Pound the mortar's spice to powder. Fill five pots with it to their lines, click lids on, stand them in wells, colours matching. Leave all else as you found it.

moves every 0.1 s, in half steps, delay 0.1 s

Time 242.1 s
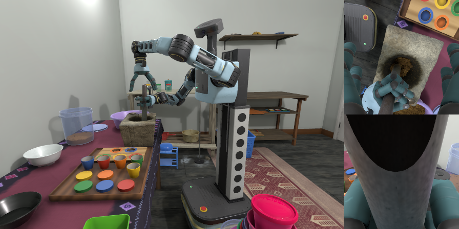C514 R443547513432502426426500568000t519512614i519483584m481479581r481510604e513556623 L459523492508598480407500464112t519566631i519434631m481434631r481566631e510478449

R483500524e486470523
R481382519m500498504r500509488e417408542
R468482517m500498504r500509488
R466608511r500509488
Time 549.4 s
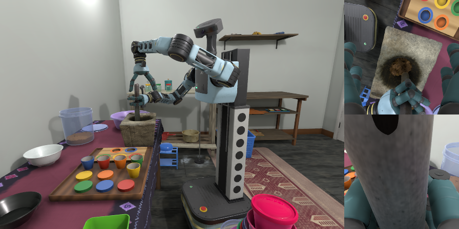C514 R432552512433506426426501568000t519512614i519483584m481480580r481510603e510560616 L460523492507598480407500464112t519566631i519434631m481434631r481566631e510478449

R517406461i500494499e439462492
R518536458r500508488e511528463
R529596466e540548462
R536456474i500495501e478488490
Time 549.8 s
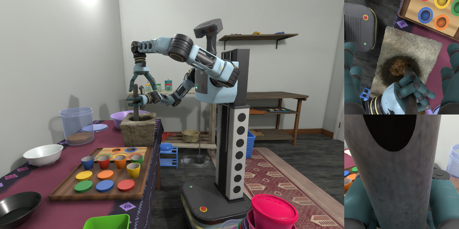C514 R433552505433505426426500568000t519512614i519483584m481480580r481510603e509562611 L460523492507598480407500464112t519566631i519434631m481434631r481566631e510478449

R543408484i500494499m500498504e459466511
R542538487r500508488e537526490
R547596495e564542496
R543452509i500495501m500497504e490482522
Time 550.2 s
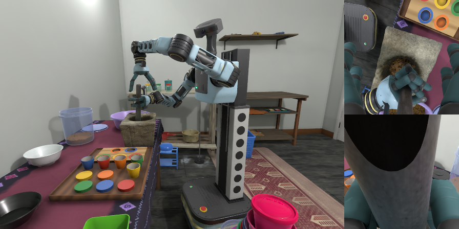C514 R438553503432506427426500568000t519512614i519483584m481480580r481510603e512564610 L459523492508598480407500464112t519566631i519434631m481434631r481566631e510478449

R544404519i500494500e465456541
R535536524500500500500e543510524
R533596529505500496500i500495501m500497503e569524524
R520454536504500499500i500496501e485462545
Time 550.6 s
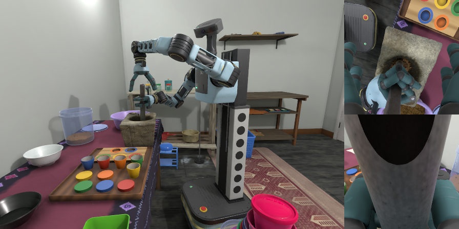C514 R444552506432505427427500568000t519512614i519483584m481480580r481510603e515564614 L459523492508598481407500464112t519566631i519434631m481434631r481566631e510478449

R513402540504500499500e453436557
R500528540e525492532
R500610538e562520518
R489490531e486466536
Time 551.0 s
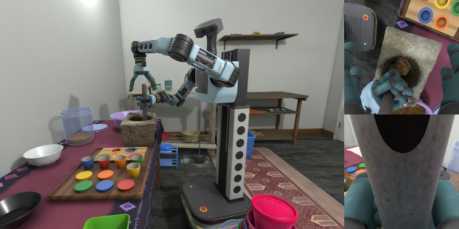C514 R445551512432505427427500568000t519512614i519483584m481480580r481510603e518561620 L459523492508598481407500464112t519566631i519434631m481434631r481566631e510478449

R484382528m500496503e423414548
R471484526r500508488e473468526
R471612520r500508488e544536481
R473548509e506512492
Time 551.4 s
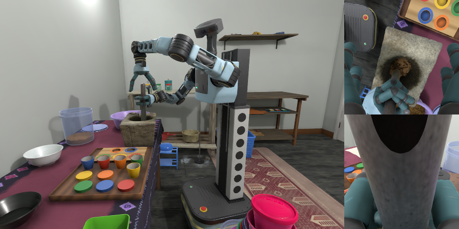C514 R441549516432505427426500568000t519512614i519483584m481479580r481510603e515558623 L459523492508598480407500464112t519566631i519434631m481434631r481566631e510478449

R476384497m500497504e421432517
R470432491i500494499m500498505r500508488e433454509
R466586486e509532462
R476582478m500499506r500508488e504530467
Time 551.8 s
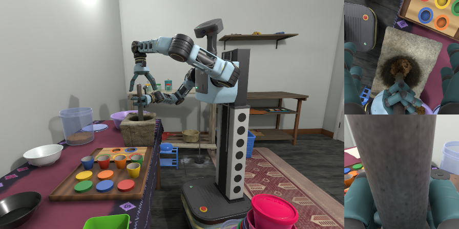C514 R435545516432505427426500568000t519512614i519483584m481479580r481510604e510556621 L459523492508598480407500464112t519566631i519434631m481434631r481566631e510478449

R488418470i500494500e430454491
R497418463i500494499m500500507e431456495
R495568459e509536451
R508584460r500508488e518542458
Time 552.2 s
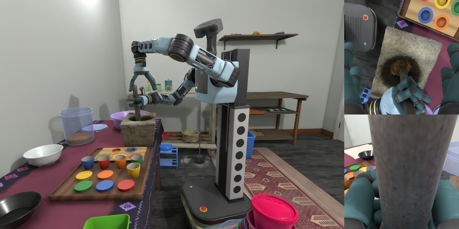C514 R432545511432505427427500568000t519512614i519483584m481480580r481510603e506556616 L459523492508598480407500464112t519566631i519434631m481434631r481566631e510477449

R520426464e451470486
R531420467m500499506r500508488e451466499
R534566468e538540467
R541584476e544544480
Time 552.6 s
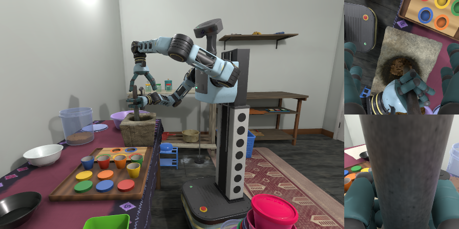C514 R434545505432505427427500568000t519512614i519483584m481480580r481511603e505559612 L459523492508598480407500464112t519566631i519434631m481434631r481566631e510477449

R544422488i500495501m500498505e467472509
R546420500i500494499r500508488e468466525
R545566502m500498504e557532501
R544582513i500494500m500497504e559530515
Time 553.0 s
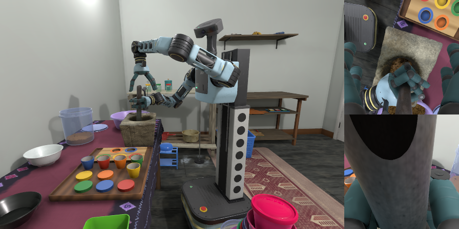C514 R440545503432505427427500568000t519512614i519483584m481480580r481511603e508560612 L459523492508598481407500464112t519566631i519434631m481434631r481566631e510478449

R537416524i500495501e470458537
R529318524m500497503e410410548
R522338516e416420531
Ri500496501e453452517
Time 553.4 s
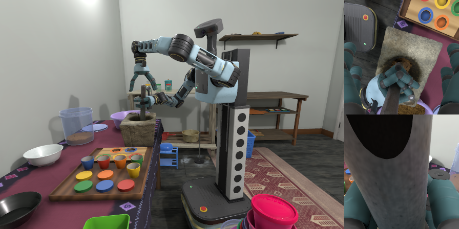C514 R444538506432505427427500568000t519512614i519483584m481480580r481511603e504555617 L459523492508598480407500464112t519566631i519434631m481434631r481566631e510478449

R511468501m500496503e480480509
Re486488502
Rm500496502e492490502
R504494499505500496500e490492503
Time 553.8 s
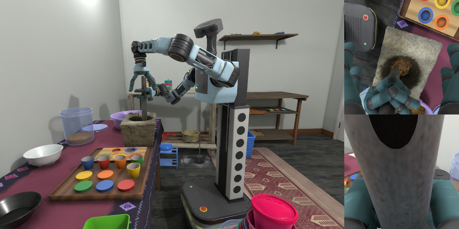C514 R446533507432505426426500568000t519512614i519483584m481480580r481510603e502553617 L460523492507598480407500464112t519566631i519434631m481434631r481566631e510478449

Re493490504
R503534503e511506509
R504650513503500497500e584556507
R509720522e632582499
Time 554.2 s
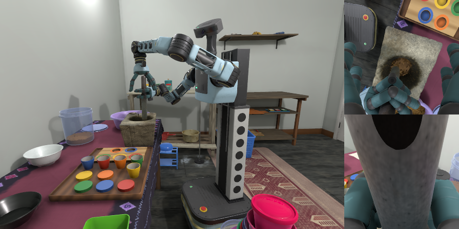C514 R445536507432505426426500568000t519512614i519483584m481480580r481510603e506556618 L460523492507598480407500464112t519566631i519434631m481434631r481566631e510477449

R508580531e547512529
R507402535e446424553
R493454538m500496502e467448548
R488600535e552520506
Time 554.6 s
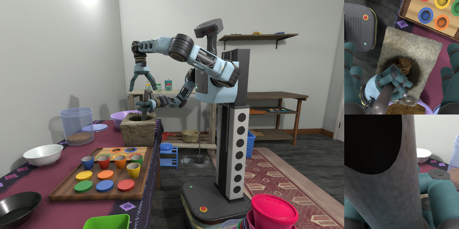C514 R445545512432503426426500568000t519512614i519483584m481480580r481510603e511555623 L460523492507598480407500464112t519566631i519434631m481434631r481566631e510477449

R483578526e529508512
R479410519m500497503e435426533
R471412516m500497504r500508488e421422536
R464556512e503510491
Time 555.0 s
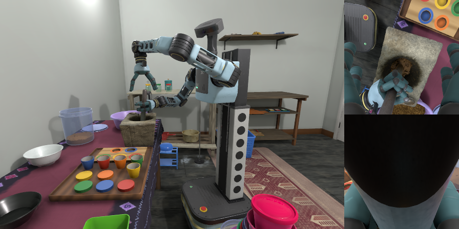C514 R441547515432504426426501568000t519512614i519483584m481479580r481510604e510553625 L460523491507598481407500464112t519566631i519434631m481434631r481566631e510478449

R472616503m500498505r500508488e534548470
R476482491e470486491
R481368485i500494500m500498505e421442502
R479444480i500494499m500499506e459486484
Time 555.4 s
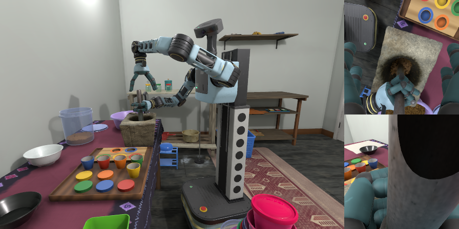C514 R436551516432505426426501568000t519512614i519483584m481479581r481510604e509555622 L460522492507598480407500464112t519566631i519434631m481434631r481566631e510478449

R482602476e532556448
R491628473m500499507e542566447
R498456469i500495501m500500507e458484482
R507388464i500494499e425452497
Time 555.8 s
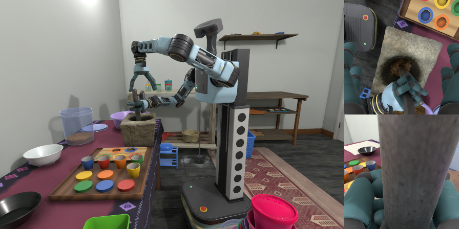C514 R432557512433505426426501568000t519512614i519483584m481479580r481510603e510560615 L460522492507598480407500464112t519566631i519434631m481434631r481566631e510478449

R508516460e493516466
R519594460m500499506r500508488e536546455
R529474467i500494500e484498482
R538400475504500499500i500494499m500498505e453466503
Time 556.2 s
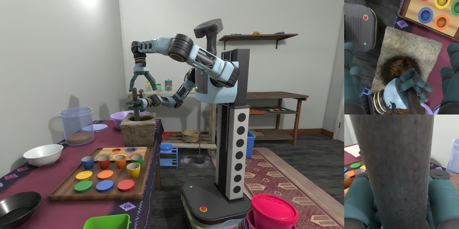C514 R433556506432506427426500568000t519512614i519483584m481480580r481511603e509562611 L460522492507598480407500464112t519566631i519434631m481434631r481566631e510477449

R539520479e523520486
R544596486e562546484
R546474498i500495501m500497504e499496511
R547398510i500494500e464462531
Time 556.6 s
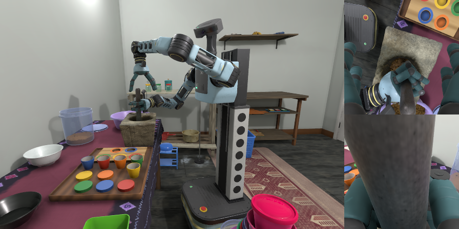C514 R439556502432506427426500568000t519512614i519483584m481480580r481511603e512564610 L460523492508598480407500464112t519566631i519434631m481434631r481566631e510477449

R541518516500500500500i500494499m500497503e534506521
R539596523i500495501e571528519
R527470531e496478541
R522394537i500496501e453442555
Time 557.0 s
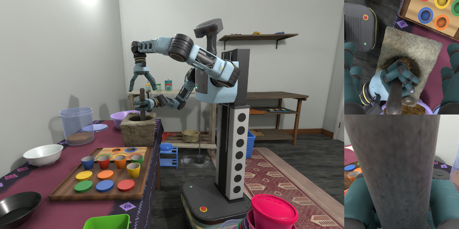C514 R445556505432505427427500568000t519512614i519483584m481480580r481511603e516564614 L460523492508598480407500464112t519566631i519434631m481434631r481566631e510478449

R510508539m500496503e519486538
R508610537e567518520
R496500535e498472539
R490386533m500496502e429422552
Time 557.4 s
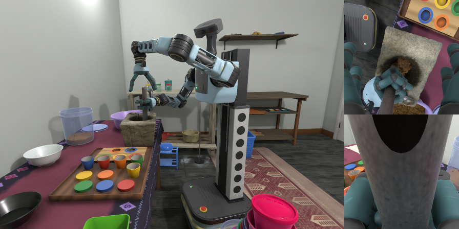C514 R445555511432504426426500568000t519512614i519483584m481479581r481510604e519562619 L460523492508598480407500464112t519566631i519434631m481434631r481566631e510477449

R474482531m500497503r500508488e475466533
R475610527e542524495
R475548514e502496506
R475388506m500498504e414420528
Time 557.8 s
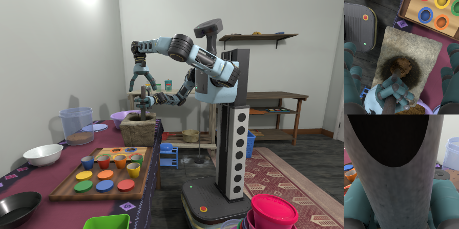C514 R441555516432504427427500568000t519512614i519483584m481479581r481510604e517560622 L460523492508598480407500464112t519566631i519434631m481434631r481566631e510477449

R466436500i500494499m500498505e432448516
R463588495e510530467
R474586485m500498505r500508488e507530470
R484420476i500494500m500499506e433454494
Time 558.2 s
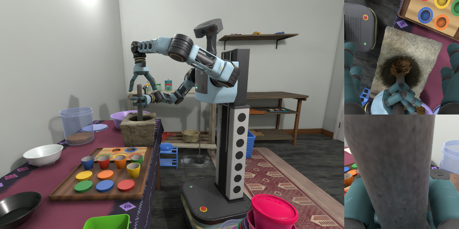C514 R435554516432505427427501568000t519512614i519483584m481479580r481510603e513559620 L459523492508598480407500464112t519566631i519434631m481434631r481566631e510478449

R491382471506500498500i500494499e418442501
R491494471e479504475
R495654470e556576438
R503586470i500495500r500508488e526548458
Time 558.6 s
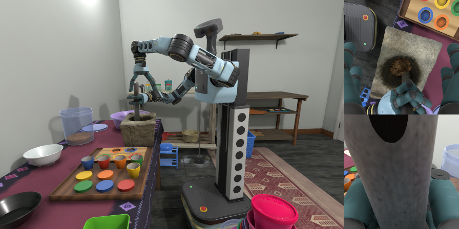C514 R432548511432505427427500568000t519512614i519483584m481480580r481510603e508559616 L459523492508598480407500464112t519566631i519434631m481434631r481566631e510478449

R512396467i500494500e437458493
R522408465i500494499r500508488e445464499
R524560463m500499506e532538462
R536580469e539542473
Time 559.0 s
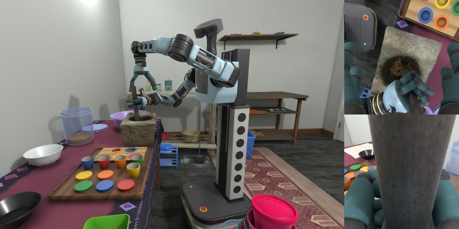C514 R432546506432505427427500568000t519512614i519483584m481480580r481510603e506559612 L459523492508598480407500464112t519566631i519434631m481434631r481566631e510477449

R542418480i500495501m500498505e465474501
R537318492i500494499e414426521
R528338497502498499500e424432518
Re458460512
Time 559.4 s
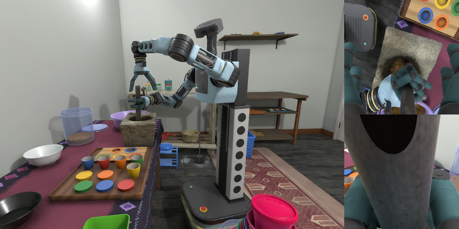C514 R437539503432505427427500568000t519512614i519483584m481480580r481511603e501555612 L459523492508598480407500464112t519566631i519434631m481434631r481566631e510477449

Ri500495501m500497504e479480507
R506484498i500496501e487490504
Re490490503
Rm500497503e493490504
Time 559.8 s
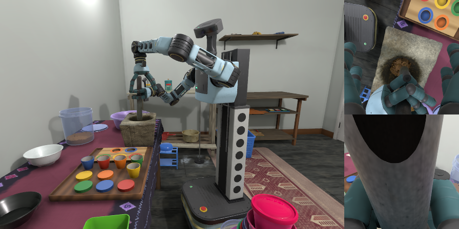C514 R439533503432505426426500568000t519512614i519483584m481480580r481510603e499554612 L460523492508598480407500464112t519566631i519434631m481434631r481566631e510478449

Re493490504
Re493490504
R506536500e514510504
R514660498503500497500e587568491
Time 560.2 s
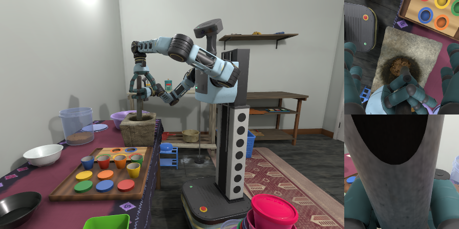C514 R439533503433505426426500568000t519512614i519483584m481480580r481510603e500555612 L460523492508598480407500464112t519566631i519434631m481434631r481566631e510477449

R529714499m500496503e625588485
R537556509e543524516
R545410521m500496502e465456541
R534486527e508486537
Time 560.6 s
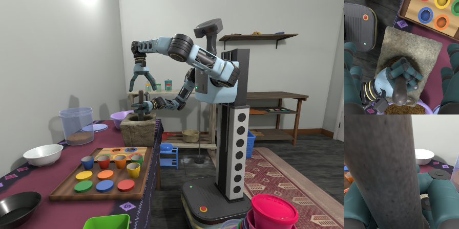C514 R442552504432505426426500568000t519512614i519483584m481480580r481510603e511562613 L460523492507598480407500464112t519566631i519434631m481434631r481566631e510477449

R533600531e571522523
R518512536m500497503e513484542
R510392539e445430558
R496478541e489466544
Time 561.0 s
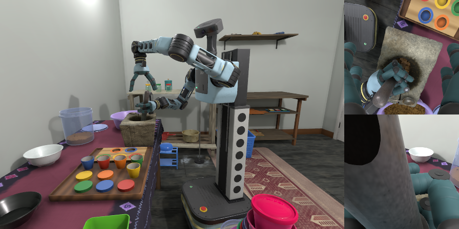C514 R446552509432505427426500568000t519512614i519483584m481479580r481510603e514560619 L460522492507598481407500464112t519566631i519434631m481434631r481566631e510478449

R495608537e561520512
R489548531m500497504e516492524
R482386523e422416544
R469436522m500498504r500508488e441442534
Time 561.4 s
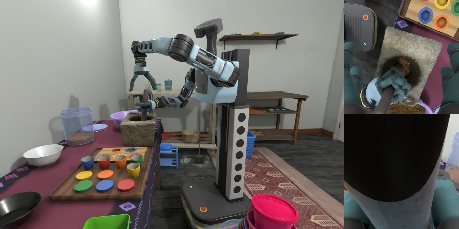C514 R444554514433505426426500567000t519512614i519483584m481479581r481510604e515558622 L460522491507598481407500464112t519566631i519434631m481434631r481566631e510478449

R466588517e527524485
R471590507r500508488e526530483
R475428495m500498505e443456506
R478378490i500494499m500499506e418438512
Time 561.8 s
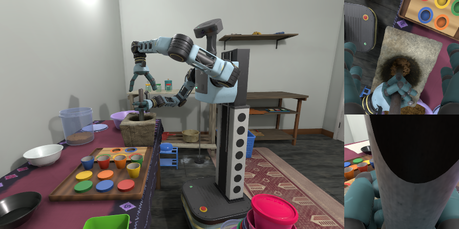C514 R438555516433505426426501567000t519512614i519483584m481479581r481510604e514558621 L460522492507598480407500464112t519566631i519434631m481434631r481566631e510477449

R475486487e470494486
R480646483m500499506e546566447
R486586475504500499500e517542461
R496398468i500495501e428454492
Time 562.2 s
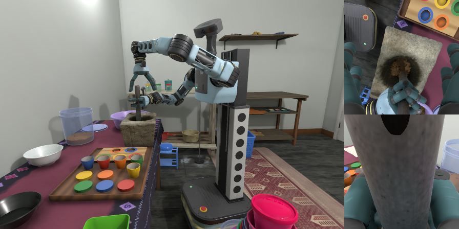C514 R433556514433505426426501567000t519512614i519483584m481480580r481510603e513561617 L460523492507598480407500464112t519566631i519434631m481434631r481566631e510478449

R500410462i500494499e433460494
R501562458r500508488e512534454
R515582462e523540459
R527424466e454474488
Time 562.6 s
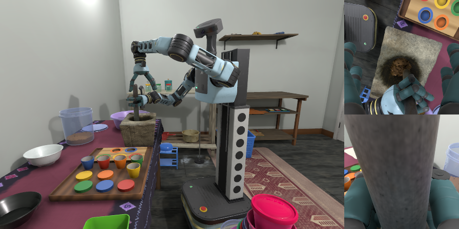C514 R431554508432506427426500568000t519512614i519483584m481480580r481510603e509562612 L460523492507598480407500464112t519566631i519434631m481434631r481566631e510478449

R535420472m500499506r500508488e460474500
R535568472e545540469
R543582482m500498505e551542483
R546420494i500495501e472476511
